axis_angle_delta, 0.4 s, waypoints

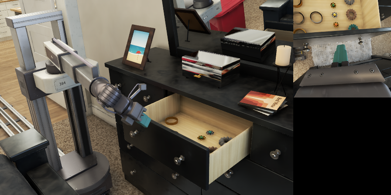R 839 -23 206, 24 63 -74, 95 1 31, 0. Camera 1637 -638 778, -71 56 -42, 64 76 -7

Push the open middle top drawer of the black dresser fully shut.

position: 0.0 0.0 -9.8; gripper: 0.0
